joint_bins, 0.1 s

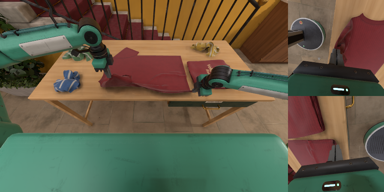R joints 94 72 -109 131 62 -69 -24, 482 -321 888, 34 0 -94, -94 0 -34, 2. L joints 97 48 -90 118 97 -93 -19, 495 188 1011, -1 0 -100, 100 -1 -1, 2. Torso joints 608. Base. Head 0 57. Camera 125 -1 1385, 54 0 -84, 0 -100 0

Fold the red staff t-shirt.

125 130 127 130 124 129 130 6 126 131 127 136 125 130 132 2 128 128 128 128 128 128
